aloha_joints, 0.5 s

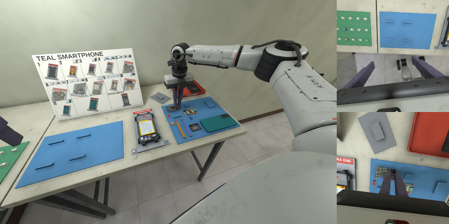R joints 103 45 -106 77 -79 86 -139, 546 -314 27, 0 0 -100, -18 -98 0, 12. L joints -34 136 55 100 128 -92 44, 418 249 208, 0 0 -100, 0 -100 0, 128. Torso joints 291. Head -28 42. Camera 143 -40 407, 65 -35 -67, -48 -88 0
[-0.599, 2.373, 0.952, 1.737, 2.226, -1.611, 0.768, 1.00, 1.799, 0.785, -1.845, 1.338, -1.386, 1.503, -2.433, 0.10, 0.291, -0.497, 0.733]

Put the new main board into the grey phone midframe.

[-0.599, 2.372, 0.952, 1.738, 2.226, -1.610, 0.768, 1.00, 1.827, 0.776, -1.830, 1.329, -1.373, 1.543, -2.431, 0.05, 0.291, -0.496, 0.733]
